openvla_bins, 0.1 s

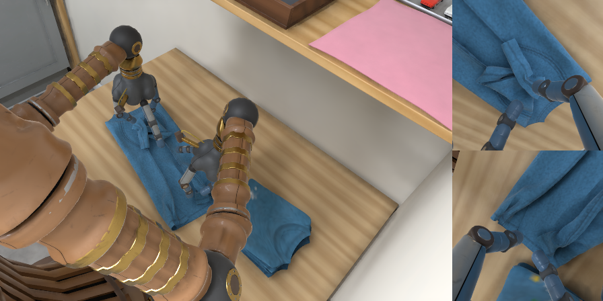R -79 114 1017, -40 69 61, 80 -7 60, 25, tips 0 -23 179, 146 0 158, 0 22 179, -146 0 158. L -274 -110 1166, -6 60 80, -83 41 -37, 26, tips 0 23 179, 146 0 157, 0 -23 179, -146 0 158. Base. Camera 1756, 8 -62 -78

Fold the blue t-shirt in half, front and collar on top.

128 128 128 128 128 128 34 128 128 128 128 128 128 128 128 128 128 128 128 131 124 129 130 129 125 34 128 128 128 128 128 128 128 128 128 128 128 128 128 128 128
